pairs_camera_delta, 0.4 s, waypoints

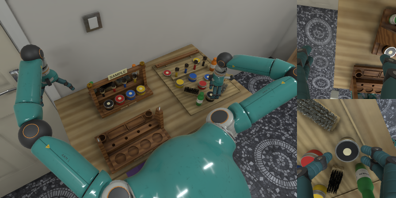R 359 -40 1110, 1 61 79, 1 79 -61, 55, tips 0 -36 146, 12 35 147, -12 36 147. L -422 -19 906, 1 61 79, 82 -46 35, 126, tips 0 75 145, 12 -74 147, -12 -74 147. Base. Camera 924, -1 -61 -79

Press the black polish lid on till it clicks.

R: position x=-1 y=+2 z=+1 rotation rx=-0.8 ry=+0.1 rz=-0.1 grip=-11 thumb thumb_x=+0 thumb_y=+9 thumb_z=+0 index index_x=+0 index_y=-8 index_z=+0 middle middle_x=+0 middle_y=-8 middle_z=+0 | L: position x=+0 y=+0 z=+0
